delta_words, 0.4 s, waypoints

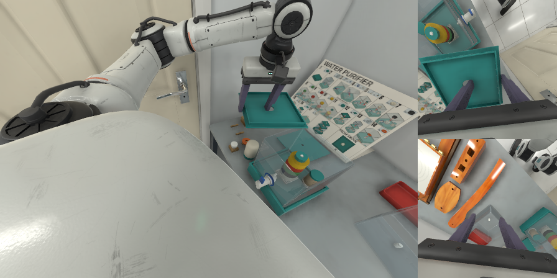R 498 309 -88, 13 98 17, -79 0 62, 67. L 150 311 410, -1 98 21, -100 -1 1, 77. Base. Head 54 49. Camera 568, 0 75 66, 100 0 0

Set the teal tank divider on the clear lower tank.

R right 0 tipaway 0 L right 63 down 11 near 101 ccw 22 close 10 B500500500
